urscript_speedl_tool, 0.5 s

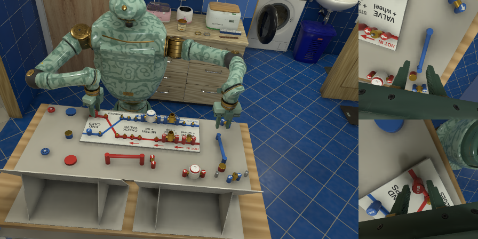R -310 990 1064, 1 100 0, 33 0 94, 35. L 287 872 912, 1 100 1, 100 -1 8, 34. Base. Camera 1045, 7 68 73, 99 -11 0

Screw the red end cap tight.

speedl(in_tool([0.000, -0.001, 0.000, -0.01, 0.00, -1.49]), a=5) # right
rq_move(175) # right
speedl(in_tool([0.000, 0.000, 0.000, 0.00, 0.00, 0.00]), a=5) # left
rq_move(175) # left
set_base([0.000, 0.000, 0.000])
